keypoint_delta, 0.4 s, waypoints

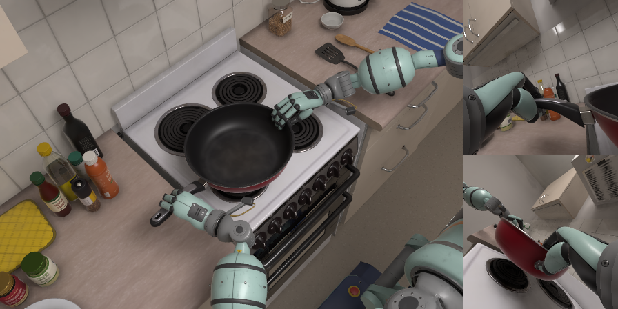R 73 979 797, -68 66 -32, -59 -75 -29, 0, tips 16 40 124, 21 56 123, 5 54 126, -12 62 121. L -220 948 553, -57 62 54, 68 72 -11, 0, tips 14 -41 122, 21 -50 125, 5 -48 122, -12 -60 120. Camera 1095, -6 81 58, 100 8 0

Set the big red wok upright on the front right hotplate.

R616492598494495505495495504t503533482i499488495m500487493r500496499 L612493599499496503499496502t509475489i497519490m500504498r500504499
